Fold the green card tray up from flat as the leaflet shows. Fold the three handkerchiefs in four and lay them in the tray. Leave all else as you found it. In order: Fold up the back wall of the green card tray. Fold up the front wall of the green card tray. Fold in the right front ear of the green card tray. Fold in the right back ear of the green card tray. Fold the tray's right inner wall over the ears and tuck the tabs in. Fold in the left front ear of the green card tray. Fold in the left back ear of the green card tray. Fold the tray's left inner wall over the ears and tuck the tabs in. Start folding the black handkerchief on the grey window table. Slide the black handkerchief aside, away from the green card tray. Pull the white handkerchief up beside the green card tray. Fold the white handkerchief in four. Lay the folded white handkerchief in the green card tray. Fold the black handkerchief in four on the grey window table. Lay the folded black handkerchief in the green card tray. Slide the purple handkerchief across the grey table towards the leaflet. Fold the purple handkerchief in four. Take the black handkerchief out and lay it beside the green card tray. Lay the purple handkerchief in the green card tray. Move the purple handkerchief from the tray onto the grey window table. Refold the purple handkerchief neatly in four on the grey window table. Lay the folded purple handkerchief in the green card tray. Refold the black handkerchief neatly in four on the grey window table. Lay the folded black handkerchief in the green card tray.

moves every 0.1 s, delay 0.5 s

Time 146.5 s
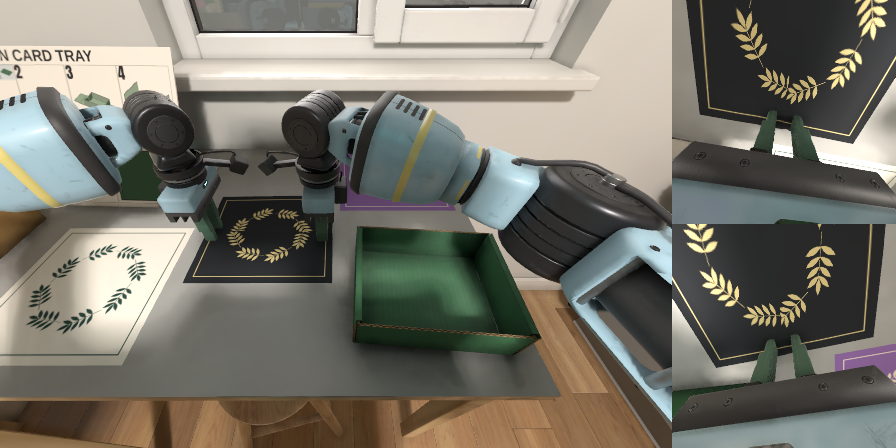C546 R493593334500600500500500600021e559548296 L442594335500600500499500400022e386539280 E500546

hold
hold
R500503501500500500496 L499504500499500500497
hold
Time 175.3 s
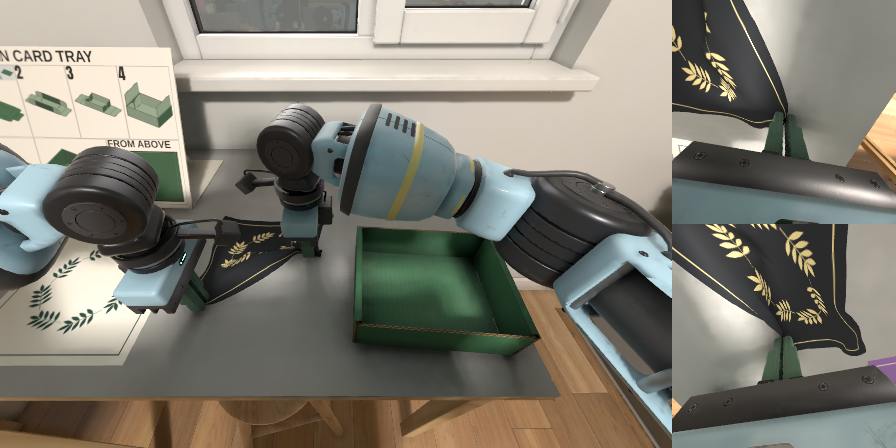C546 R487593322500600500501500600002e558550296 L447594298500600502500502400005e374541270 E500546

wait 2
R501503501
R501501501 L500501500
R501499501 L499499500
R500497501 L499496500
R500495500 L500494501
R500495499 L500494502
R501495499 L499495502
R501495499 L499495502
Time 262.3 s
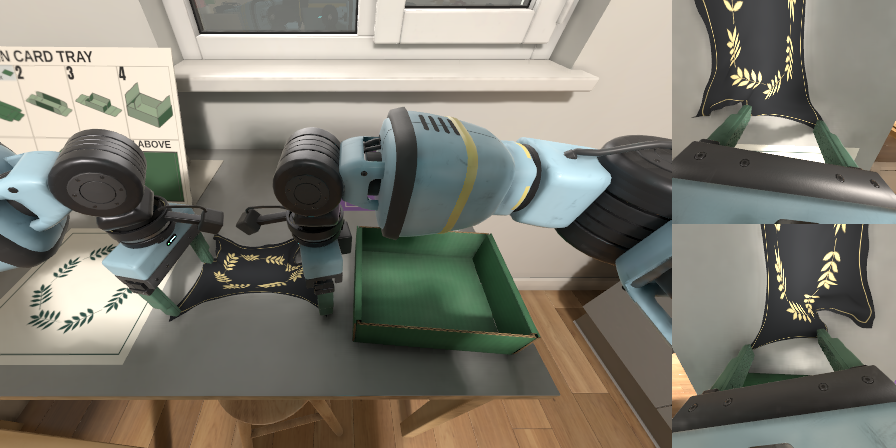C545 R493593306500600499481501598089e570540296 L441594306501600500481500402088e373546268 E500546

R495492496500514501500 L506492511499509498500
R495495497501516502500 L505494512499512498497
R496497497501516502500 L505496513499513498500
R496498496500516501500 L505497513499512498495
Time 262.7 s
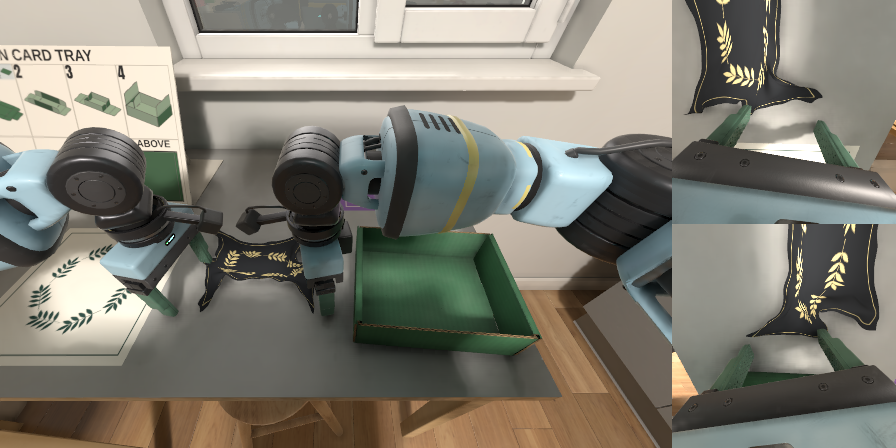C546 R494593305501600499482501598090e570540295 L441594306500600500480500402089e373545268 E500546

R496498496500516501500e498495500 L505498513499512498500
R495498496501516502500 L505498514499513498500
R496497497501516502500 L505498514499513498500
R496498497500516501500 L506498513499512498497
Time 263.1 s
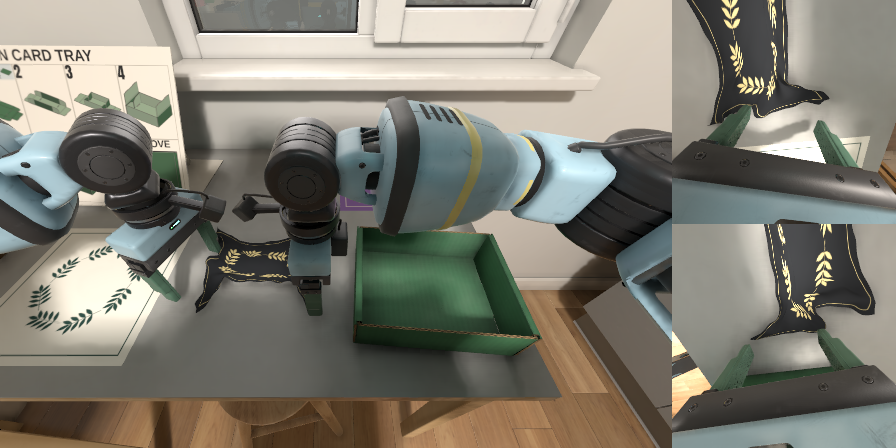C546 R492590304499600500500500600090e569539295 L443591310502600498468499405089e376545271 E500546

R496498497500516501500 L505498513499512498500e509497508
R495497496501516502500 L505498514499513498500e508496507
R496497496501516502500 L505498514499513498500
R496498497501516502500 L506498513499512498496
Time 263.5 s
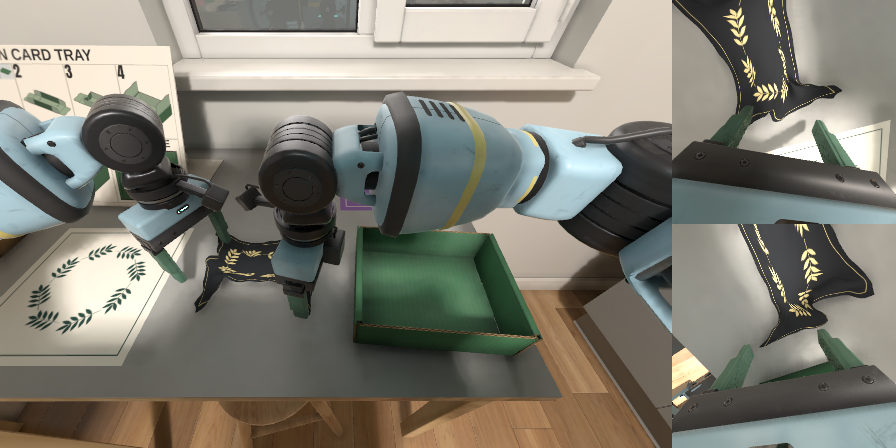C546 R490589302498600501524500597090e568537295 L445589316504600495450498413084e379545274 E500546

R495498498500516501500 L506498512500512498500
R494498498500516501500 L506498510499512498500
R493499499501516501500e494496500 L507499507499512498500
R491500500502516501503e492496500 L508500504498512498500
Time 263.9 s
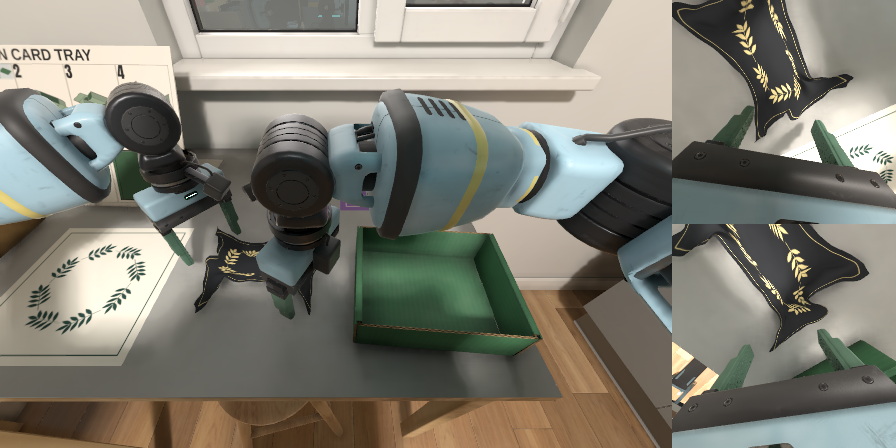C546 R488587301496600503550500587090e568536295 L448588322506599492432498426081e384544278 E500546

R489501502502516501500e489498500 L510501501498513499500
R487502503502516501500e487499500 L511501499498513499500
R486502504502516501500e485497499 L512502497498512499500
R487502504501516501503 L511502496498512499500
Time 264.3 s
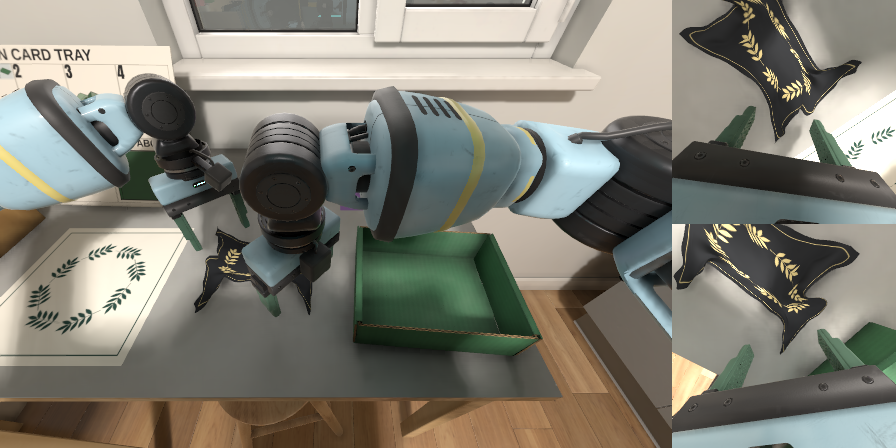C546 R486586300495600504567500574090e566536295 L450587327507599489421499438077e388544282 E500546

R487502504502516501500 L512502496498512499500
R487503504502516501500 L512503495497512499500
R486501504502516501500 L512502496497513499500
R486501503502516501503 L511502496498513499500
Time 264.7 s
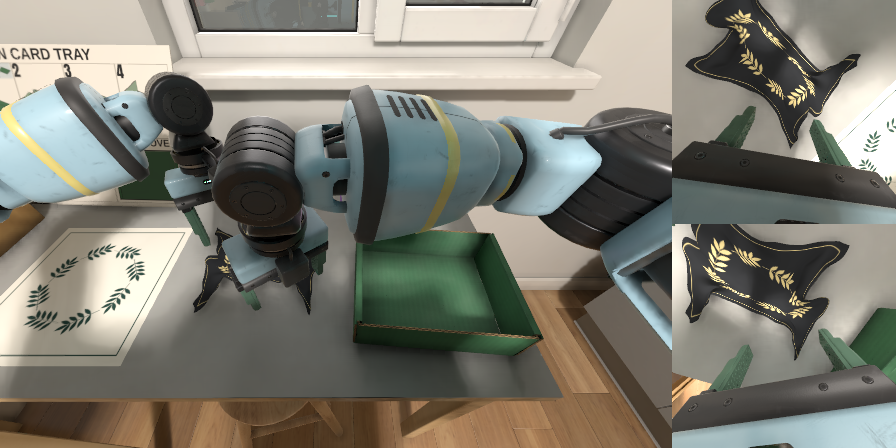C546 R482586300495600509583499555093e561534295 L454587327507599485411499455077e393544284 E500546

R487502503502516501500 L511502495498512499500
R488502503502515501500 L511501496498512500500
R490501503501513501500e488497498 L510501497498510500500e510496505
R493501503501509501500 L507501498498507499500e507493504
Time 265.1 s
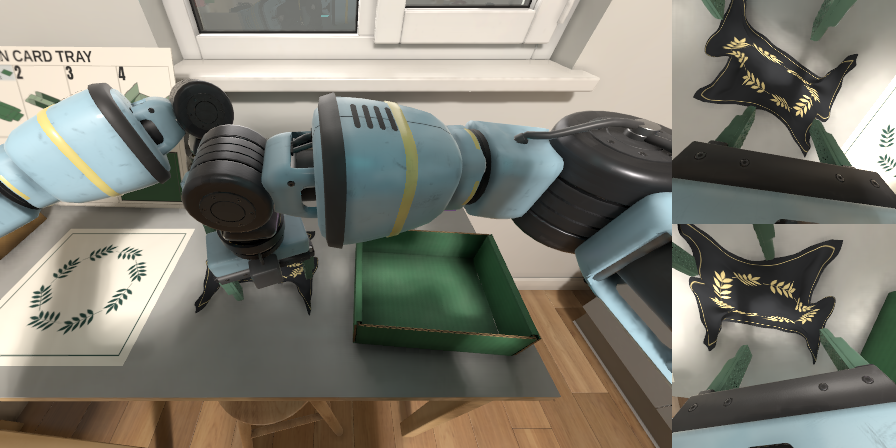C546 R475588303497599512595499530096e555535295 L460589325505598479403499474077e397545287 E500546

R496501501501504500500
L501499499500501500500
hold
L500500500
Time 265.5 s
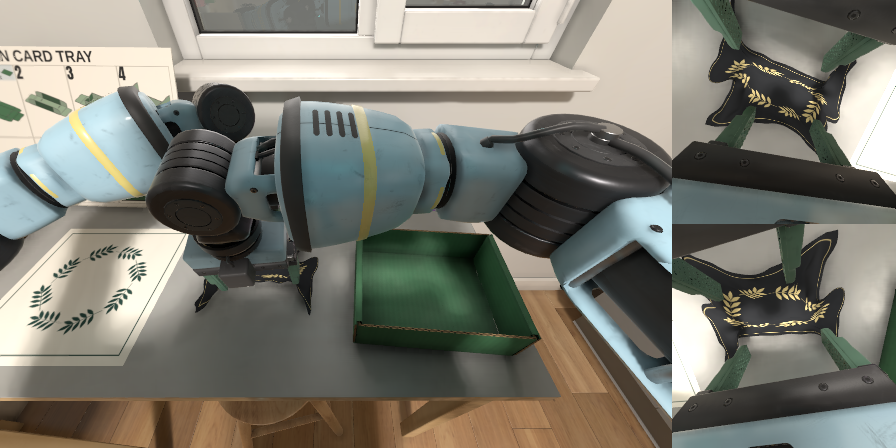C546 R470589304499599515600500507099e548535294 L465590323501597475400499492077e403546289 E500546

R500500501500500501477 L500501501499499500497
R501501506502501500500 L501502503494497499500
R502503512503501500476 L502504506490496499500e513500505
R502507512 L502508507492497500500e513500505
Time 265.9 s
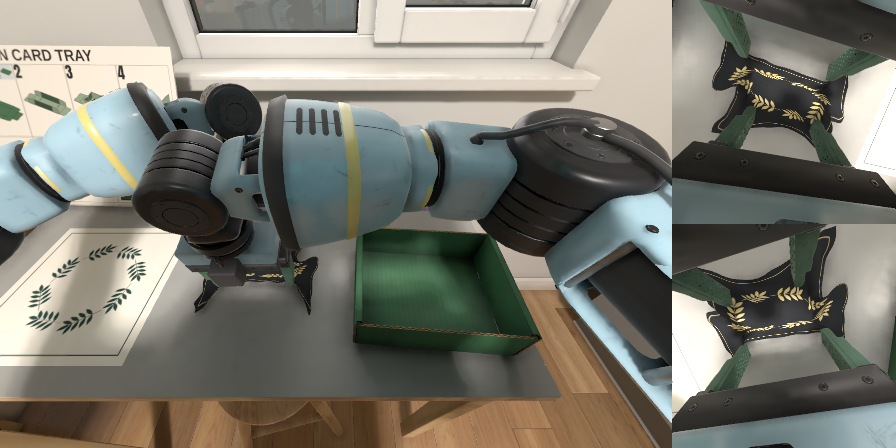C546 R468589304500599516600500501099e545534293 L466589323501597474400500497077e404544290 E500546

R502510508501500500500 L502510506496498500500e509503503
R501508503 L501508502
hold
L500500500
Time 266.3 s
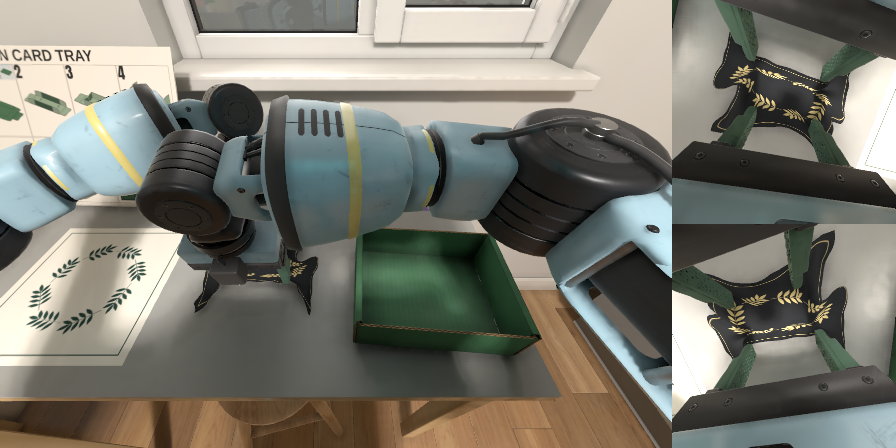C546 R468589306500598518600500500076e545534294 L466590324502595468400500494074e405544291 E500546

hold
hold
R500502500 L500503500
R500505500 L500506500
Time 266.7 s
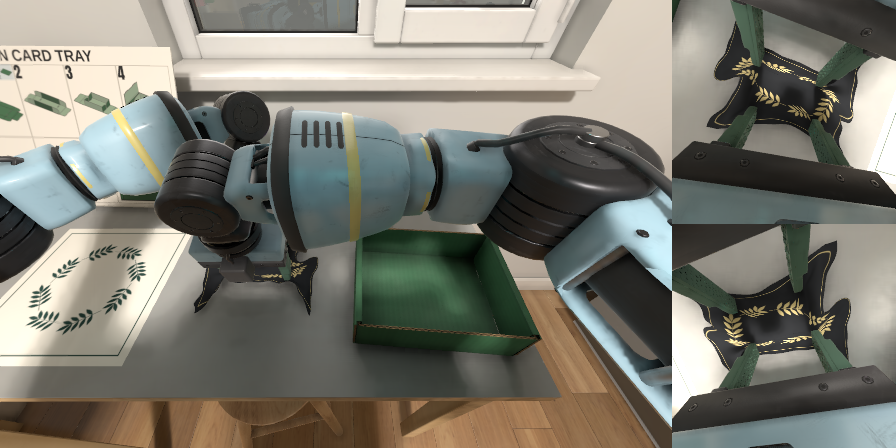C546 R469592309500598519600500500074e546535294 L467593325503593463400500492073e410545292 E500546

R500508500 L500509500
R500509501 L500510500
R500510501
R500511500 L500511500
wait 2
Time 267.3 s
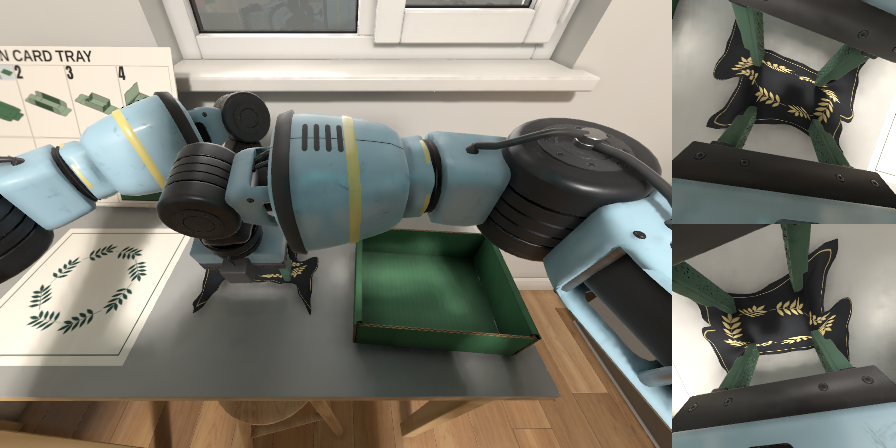C546 R469593309500598520600500500074e546536294 L467594326503593463400500492074e410546292 E500546

hold
L500511502
R500511501 L500511504500501500500
L500512507502501500503
R499510500498500500500 L500511511503501500500
R499511500 L500511513503501500500
R500511500498500500500 L499511513503501500500
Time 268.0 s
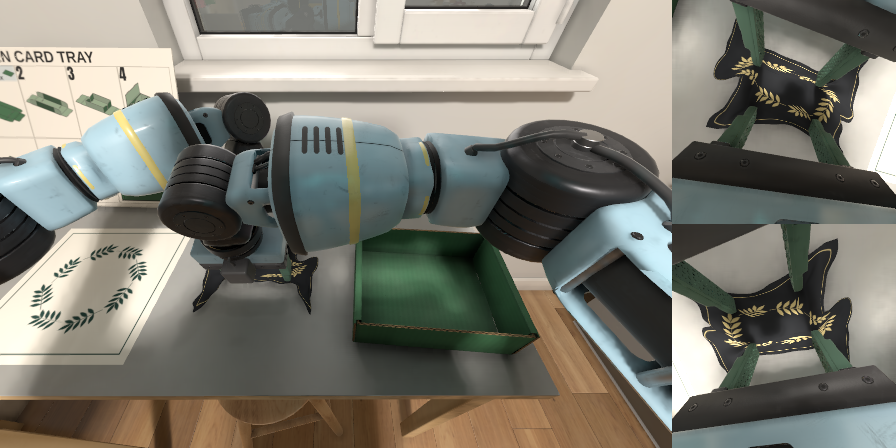C545 R469593310500598520600500500074e546536295 L467594326503593463400500492074e410546293 E500546

R500511500498500500503 L499512512504501500503
R500511499 L499512513504501500500
R500511499498500500500 L499511513504501500500
L499511513504501500500
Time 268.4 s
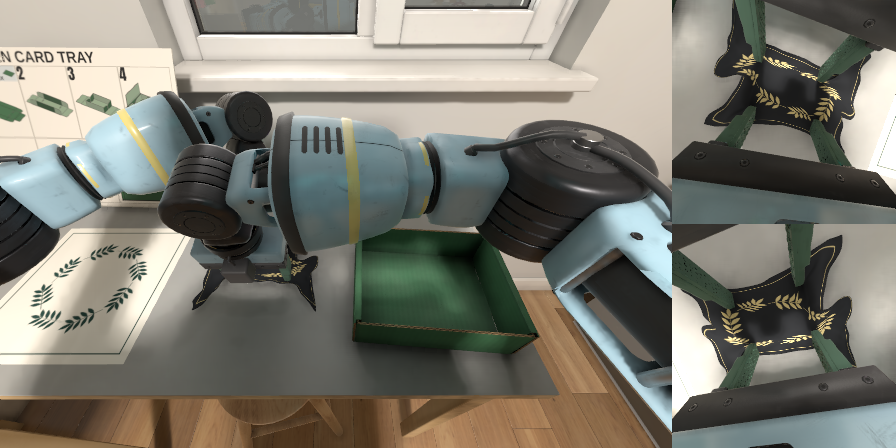C545 R469593310500598520600500500074e546536295 L467594328502594465400500493077e411546294 E500546

R500512499498500500500 L499512513504501500503
R500511499498500500500 L499512513503500500500
R500511498498500500503 L499512513503500500500
R500512498498500500503 L499512514504501500500
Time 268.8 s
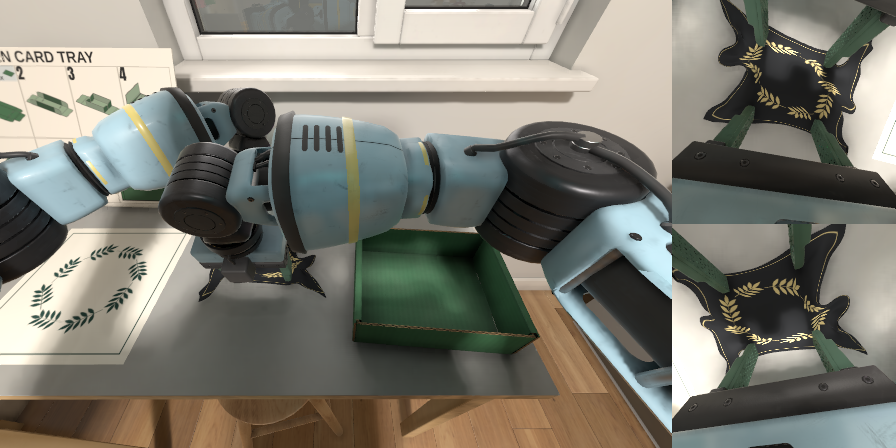C545 R469593310500598519600500500076e546537295 L467594332501595469400500495079e413545294 E500546

L500512513504501500504
R500511498497500500500 L500512513504501500500
L499512513503501500500
R500512498 L499512513503501500500
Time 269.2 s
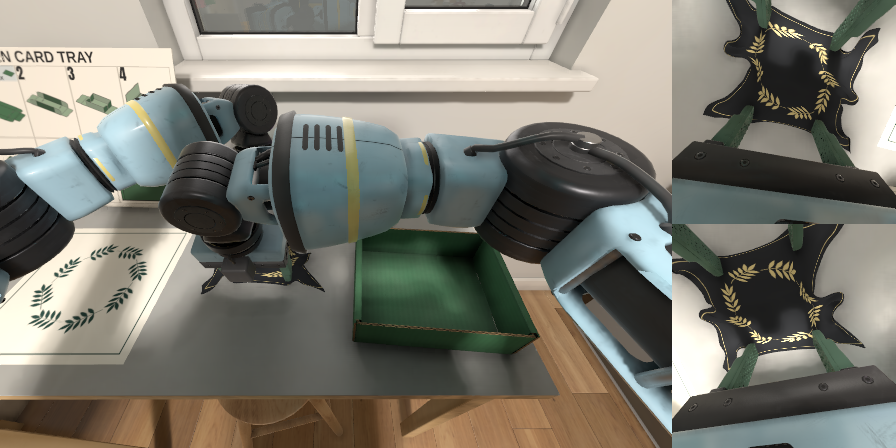C545 R469593310500598518600500500076e546537295 L468594337501597474400500496082e415544295 E500546

R500512498498500500500 L499512513503501500503
L499512511503500500500
L498512507502500500500
L498512505
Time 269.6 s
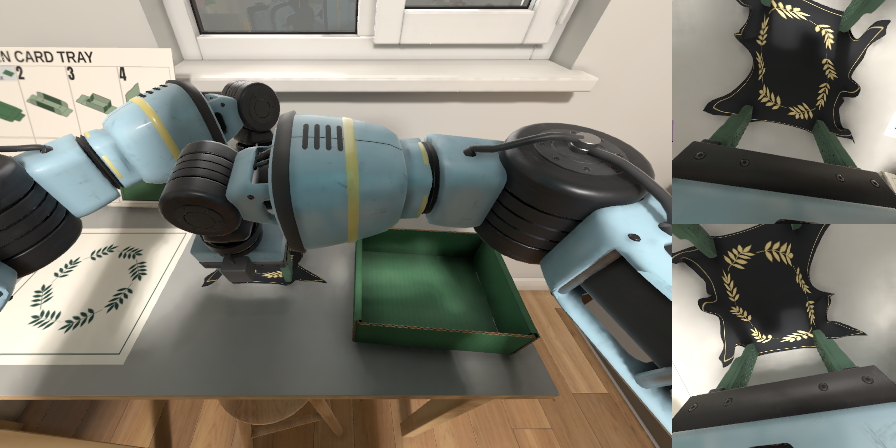C545 R469593309500599517600500500078e546537295 L468594342500598480400500497085e417544295 E500546

hold
hold
hold
R500512497498500500503
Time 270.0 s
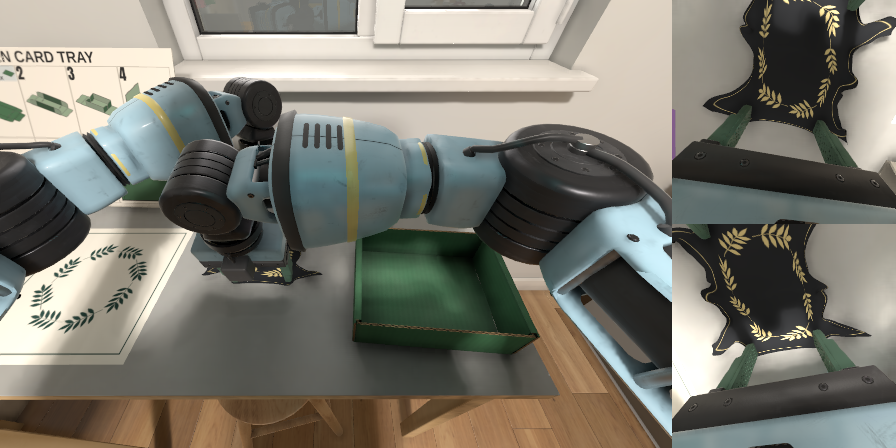C545 R469593309500599516600500500078e545537295 L468594346500599484400500498087e419544296 E500546

R500512495 L498513503
R500512493497500500500 L497513503500500500503
R500513491 L497513504
R500513490497500500503 L497514504500500500503
R500513489 L497514504501500500500
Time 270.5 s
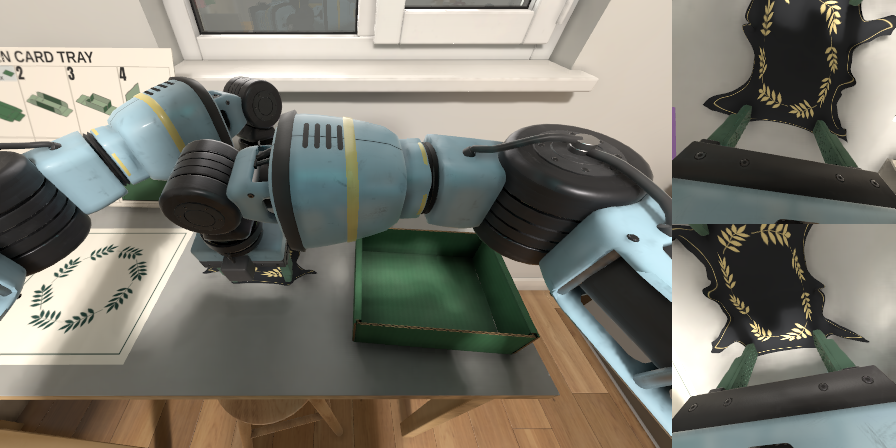C545 R469593309500599516600500500078e545537295 L468594347500599485400500498087e419544296 E500546

R500513489496500500503 L498514504501500500503
R500513489
R500513489496500500500 L497513505500499500503
R500513490 L497514505
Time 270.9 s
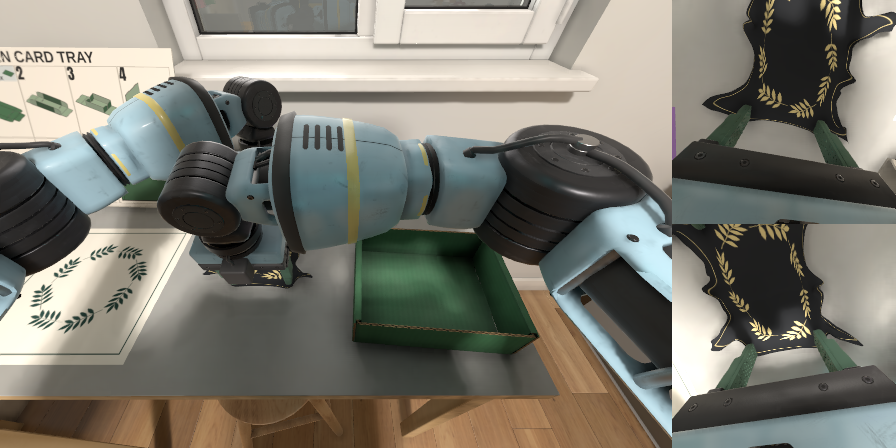C545 R469593308500599516600500500080e546537295 L468594347500599485400500499089e420544296 E500546

R499513491 L497514504501500500500
hold
R500513494
hold
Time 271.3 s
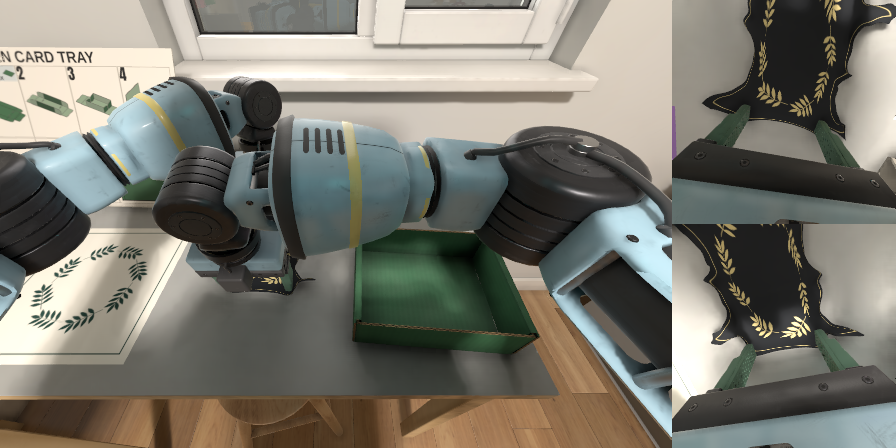C545 R469593305500599515600500499083e546538295 L468594347500599486400500499091e419544296 E500546

hold
R499513495497500500505 L497514504500500500503
hold
R499513495497500500507 L497514504500500500506
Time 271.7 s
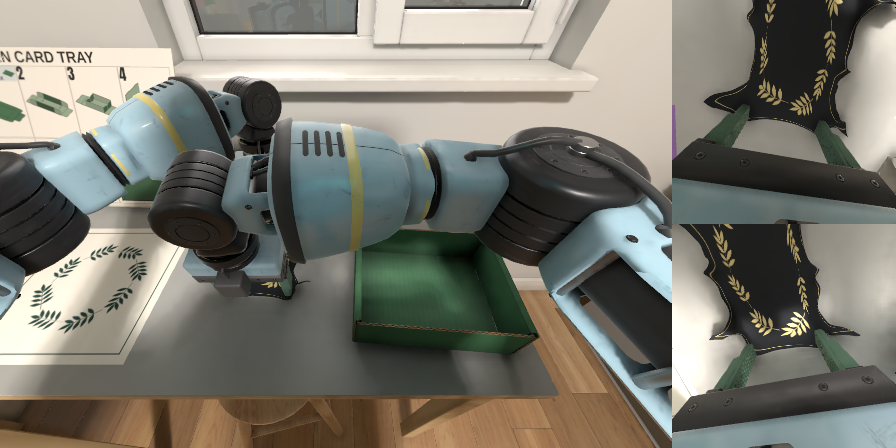C545 R469593303500599514600500499083e546538295 L468594347500599486400500498093e419544296 E500546

R499513494
R497513492498500500507 L498515503499500500504
R498513491
R498513491497500499506 L498515502499500501505
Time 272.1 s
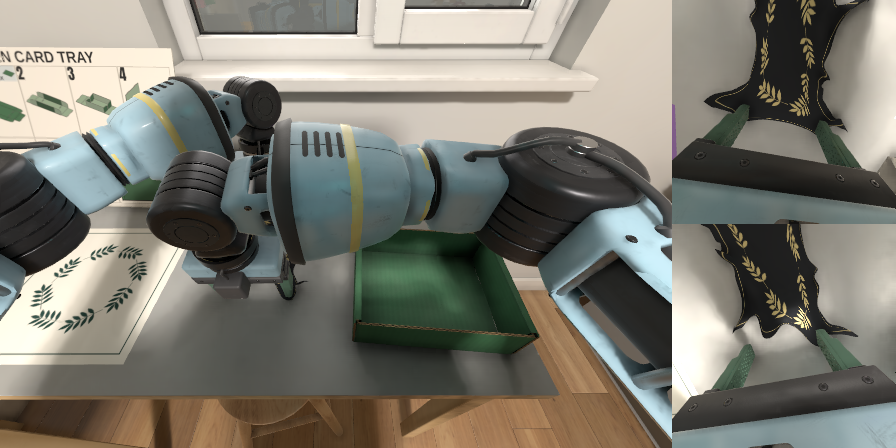C545 R469593302500599513600500500088e546538295 L468594348500599486400500498094e419544296 E500546

R498513490
R499513490497499499504 L498515501500500501504
R499513490
R499513491
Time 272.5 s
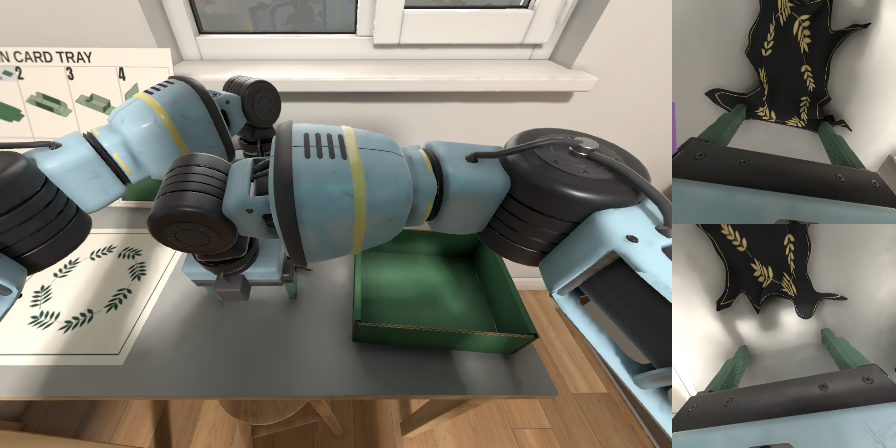C545 R469594301500599514600500499099e546538295 L468594348500599487400500499101e420544296 E500546

R499513491 L498515501
hold
hold
hold
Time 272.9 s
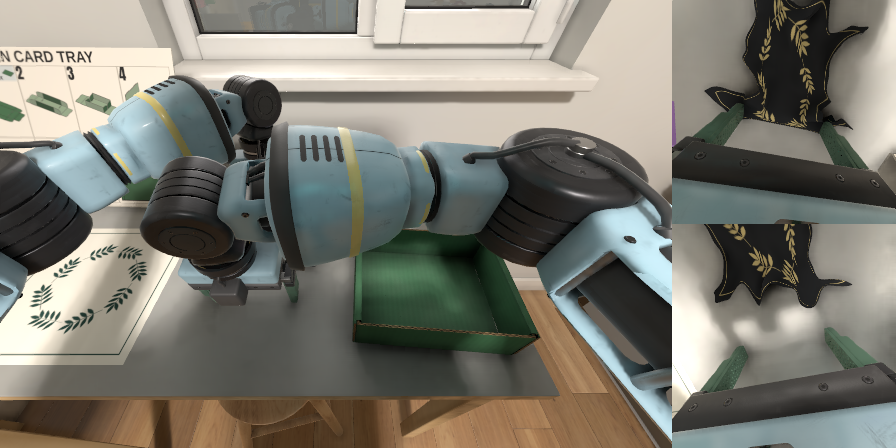C545 R469594300500599513600500499108e545538294 L468594349500599487400500499107e420543296 E500546

hold
R499508492 L498515500498500501490
R499503492 L498515500498500501490
R500502495 L498515500499500501490
R500501498
hold
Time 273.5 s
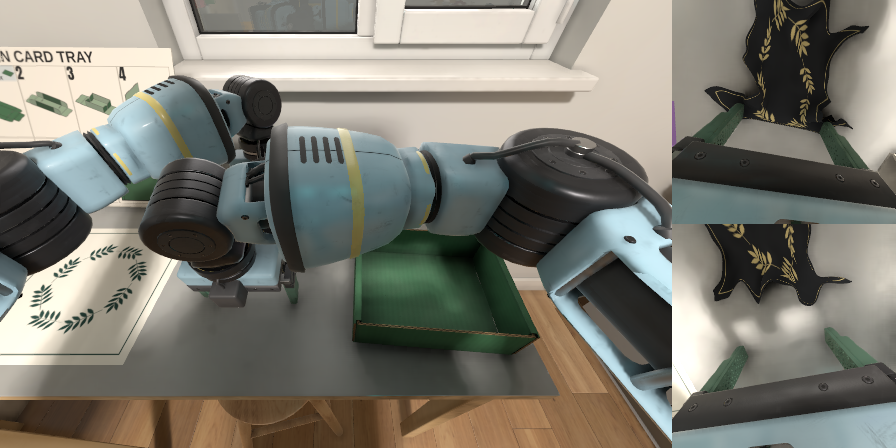C545 R468594300500599514600500499108e545538295 L468594349500599487400500499107e420543296 E500546

hold
hold
hold
hold
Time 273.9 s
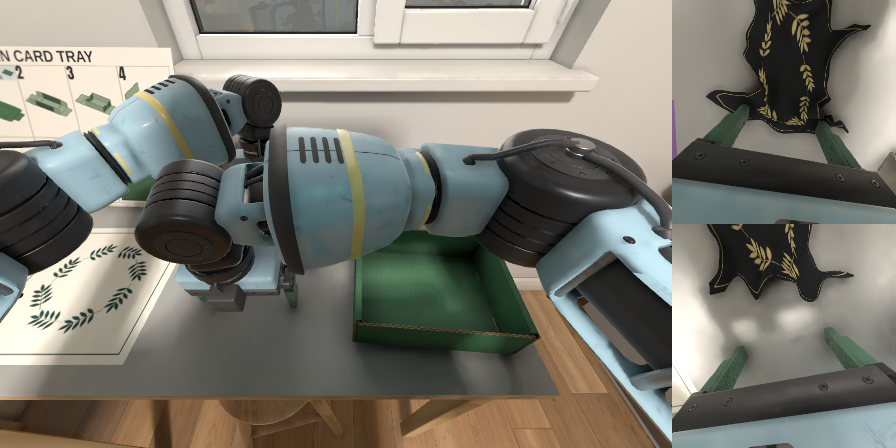C545 R469593298500599512600500499108e545538294 L468594349500599487400500499093e420543296 E500546

hold
R499502502
R499503503
L498515500498499501497
R500503503 L498514500498499501496
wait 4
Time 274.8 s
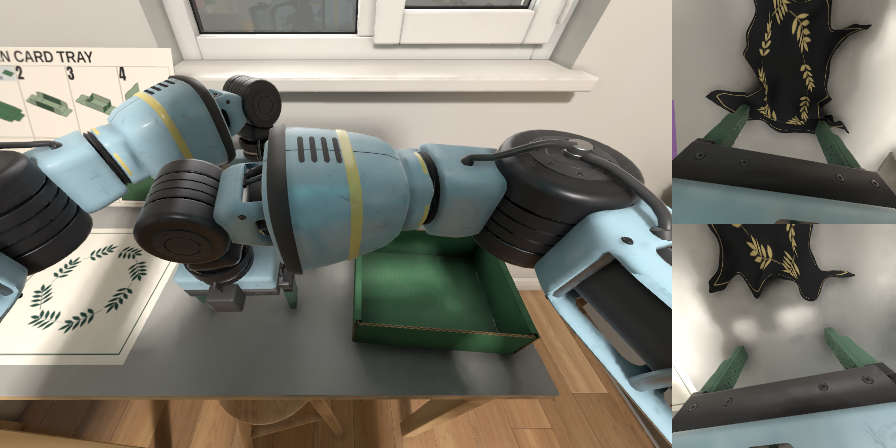C545 R468594298500599511600500500108e545538294 L468594349500599488400500499093e420543296 E500546

R500501502500500500500 L500501502500500500500
L500501502500500500503
L500502501
hold
R500501500
L500502500499500500497
R500500500 L499501499
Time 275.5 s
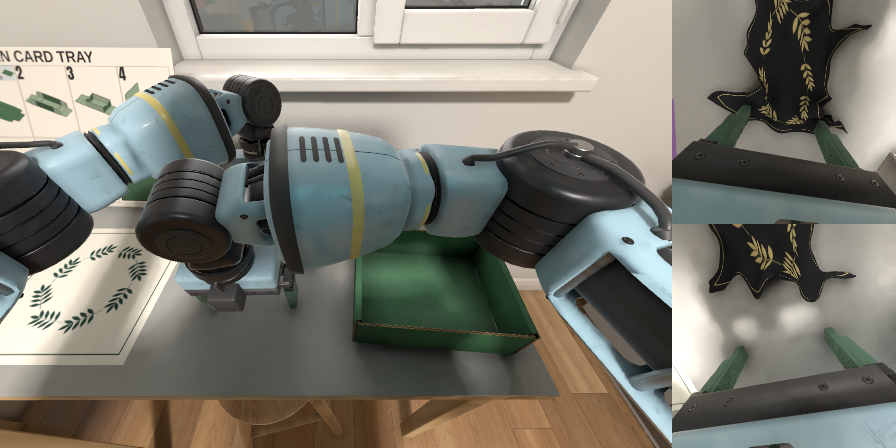C546 R468593297500599511600500501108e545538294 L468594349500599488400500499089e420543295 E500546

R501495502 L499495498
R502489504500499500495 L498490496500499500500
R506487505499493500500 L496488494500493500500
R510490505499487500494 L492490492500487500497
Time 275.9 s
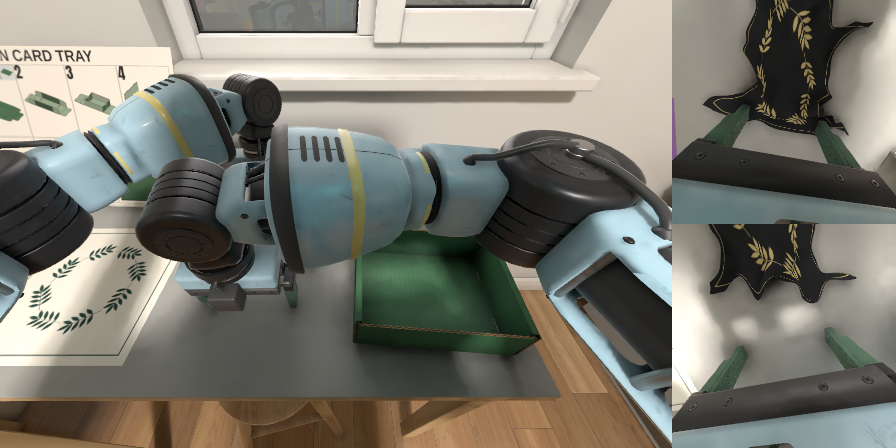C546 R468593297500599511600500501108e545538294 L468594349500599488400500498093e420543295 E500546

R512494506499485500500 L489493491500484500500
R513496506499484500495 L489496490500484500497
R513497505499483500500 L489497490500484500500
R514497505499483500495 L489497490500484500497
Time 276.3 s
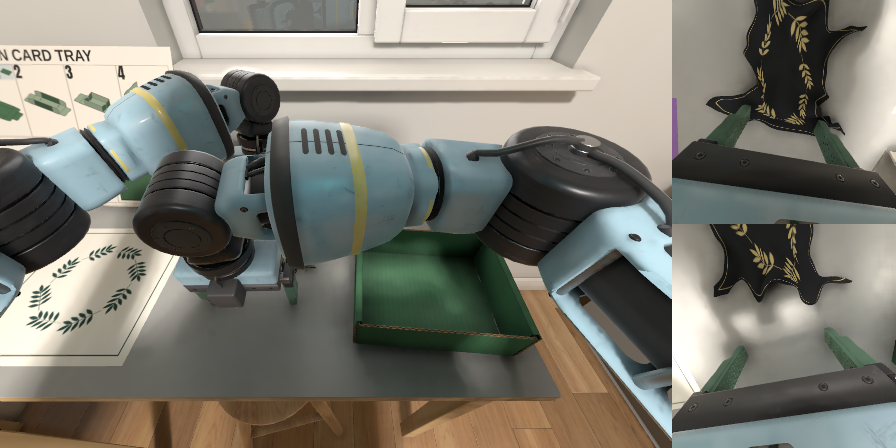C546 R469592298500599511600500501107e546537294 L468593348500599487400500498090e420542295 E500546

R514497505499483499500 L488497490499484499500e481498493
R514497505499483499494 L488497490499483499500e480497492
R513497505499484500500 L488497491500483500500
R513497505499484500495e515498500 L489497491500484500495
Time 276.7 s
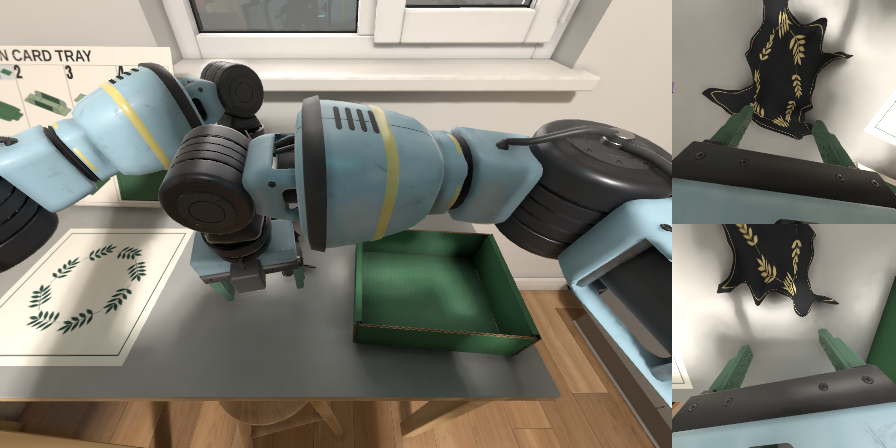C546 R474588300497600509597500522092e552536295 L464589344503599488403500476084e412542293 E500546

R513496506499484500500 L489497491499484500500
R512497508499484500500 L489498492499484500500
R511499511500483500500 L490499493500484500500
R509499513500484501497 L492498495500484499500
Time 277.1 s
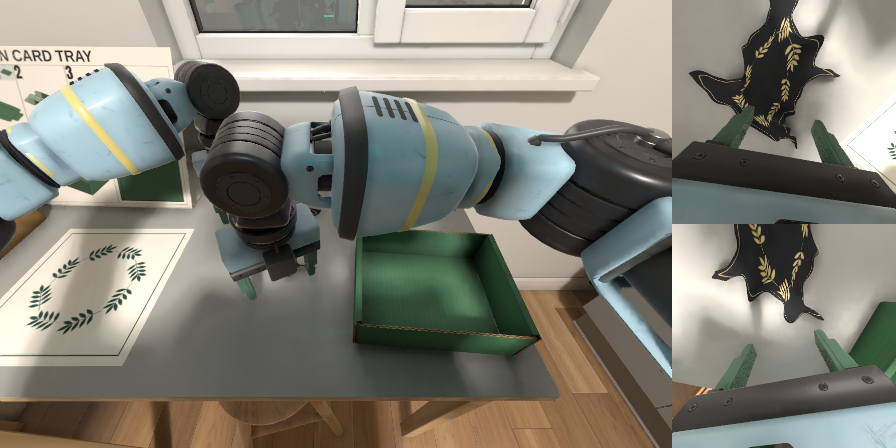C546 R479586302496600507590501544082e559537295 L459587341506599488410500456081e403541290 E500546

R507499516500484501500 L493499496499483499500
R506500518501483501500 L494500496499484499497
R505500519501483502500 L494501497500484500500
R505500520501484502500 L494500497500484500500
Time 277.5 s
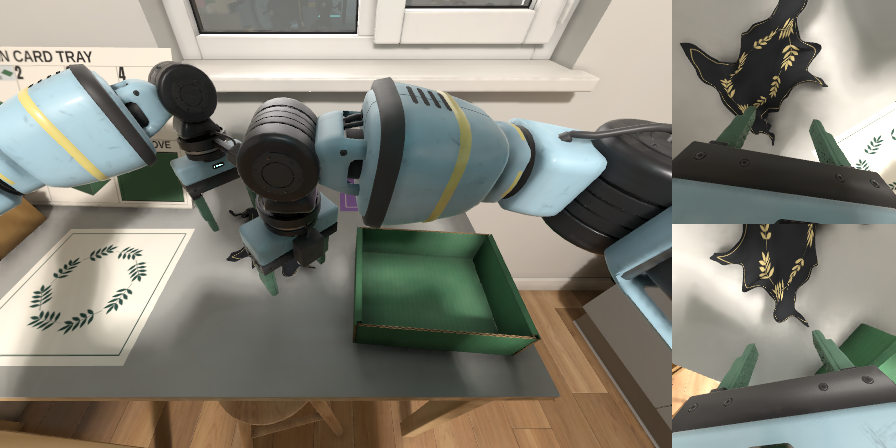C546 R485585305494600504574502567076e565537296 L453586336509599490426500433076e396542286 E500546

R505500520501484501500 L494500498499484499500
R505500520501483501497 L494500498499484499500
R505500519501483502500 L494500497500484499500
R506500519501484502500 L494500497500484499497e491498493
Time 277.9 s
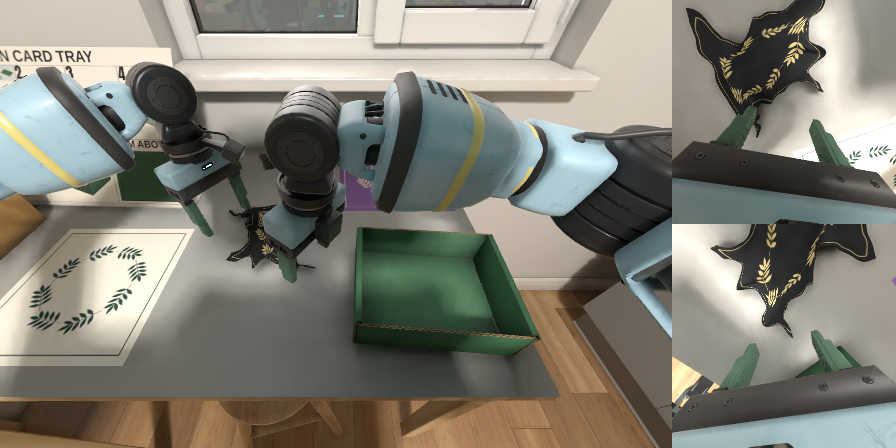C546 R488584311492600503558503581073e569538295 L451586335512599492443500418075e391542283 E500546

R505500519501484501500 L494501497499483499500e491497493
R504500518501484501500 L494500498499484499500
R504501515500487501500 L495500498500487500500
R503500511500491501500 L497499499500491500500
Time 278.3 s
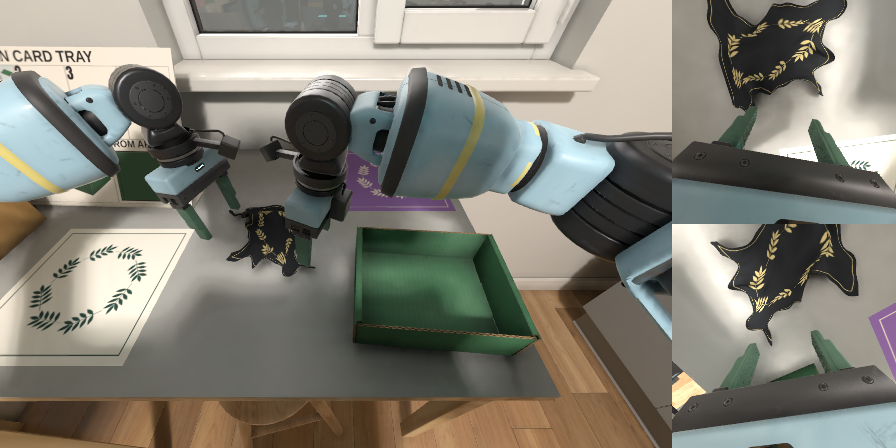C546 R491584321488599501532503595070e570540295 L448586333514599495467500406073e387543281 E500546

R502500505500495501500 L499500499
L499501499500499500500
hold
L500500500
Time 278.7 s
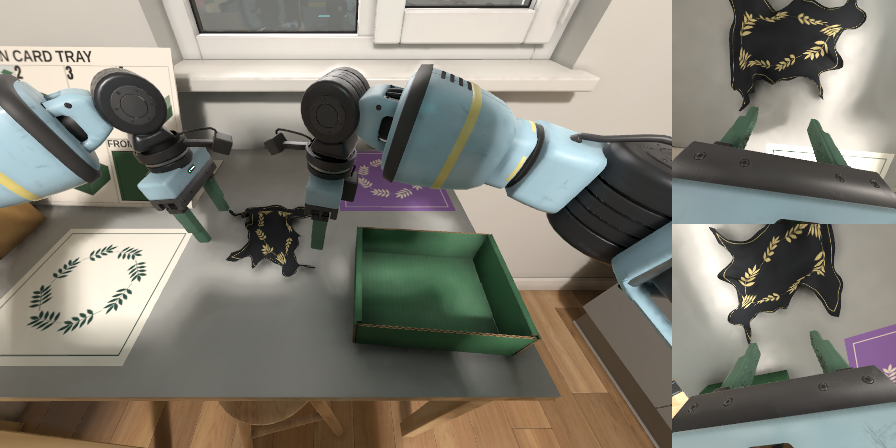C546 R493584328486599500511502599070e569541295 L445586332516599498489500401070e383542278 E500546

hold
hold
hold
R500499499
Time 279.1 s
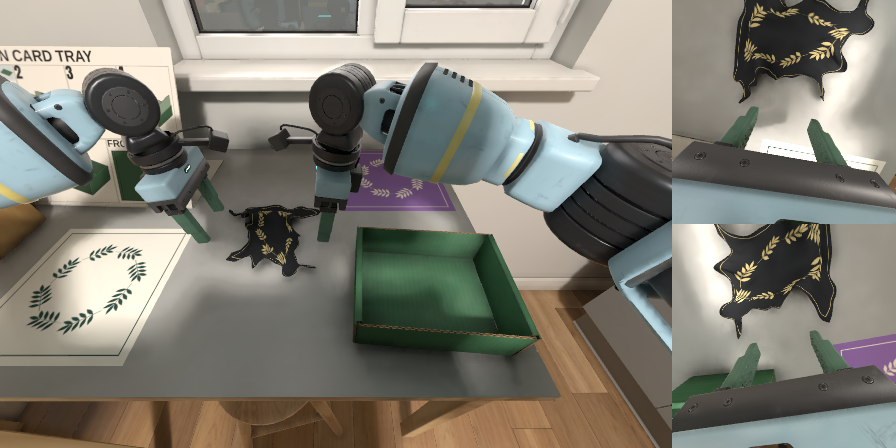C546 R494584332484599498500502600070e569541295 L444586332516599500500500400070e382542277 E500546

hold
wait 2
R498501502501502500500 L502500502500497499500
R495501503501504500497 L504501504500493499494
R493501505500506501500e495497500 L506502506500489499500
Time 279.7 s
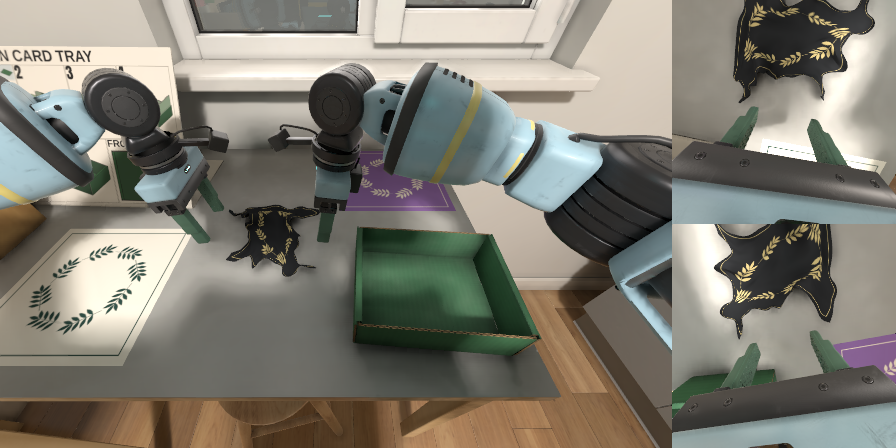C546 R494584331484599498500502600070e569541295 L444586332516599500500500400070e382542277 E500546

R491502506500508501500 L507502508501486498494
R491502507501509501500 L508502509501485498500
R491502507501509501500 L509502509501485498496
R491502507500509501500 L509502508501485498500
R491502507500509501500 L508502508500484498495
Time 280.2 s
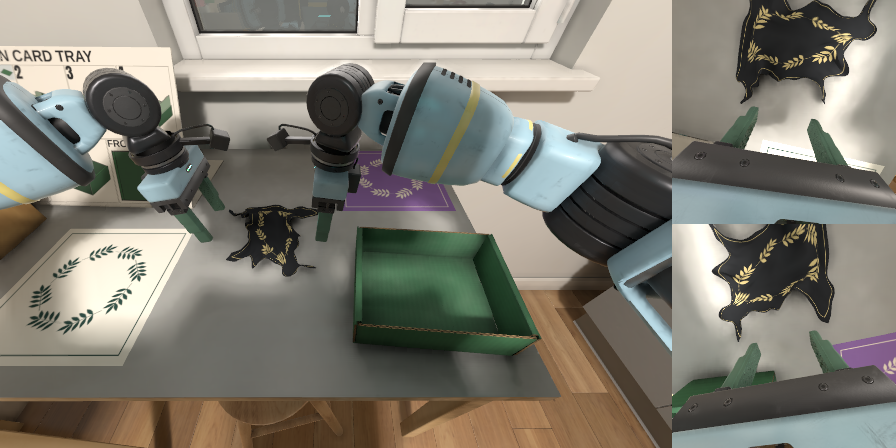C546 R493584332484599499503501600067e568541295 L445586333517599501505500400066e382543277 E500546

R491502507501510501500 L508502509500484497500
R491502507501510501497 L508502509501485497496
R491502507501509501500 L508502508501485498500e504498503
R491502506501508501500 L508502508501486498500
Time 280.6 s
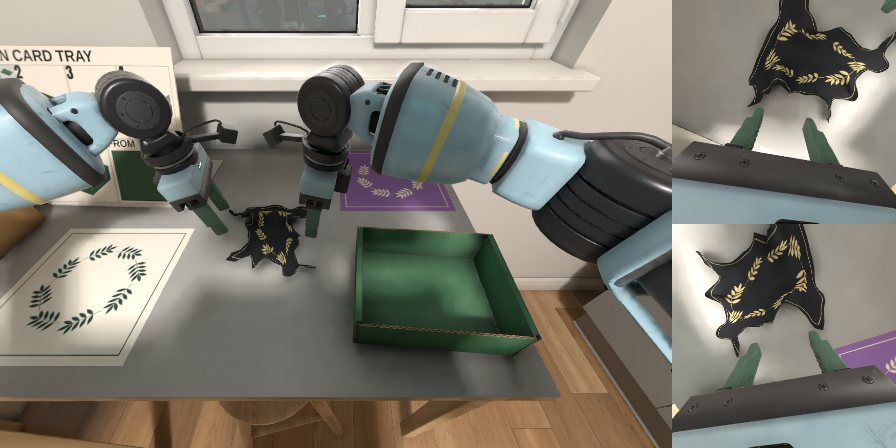C546 R490585335483598501514501599067e565540296 L448586336519598505523501403056e384543278 E500546

R493502505501507501500 L506501507501488499500
R495502504500505501500 L504501505500492499500
R497501502500503501500 L502500502500496499500
R499500501 L501500500500498500497
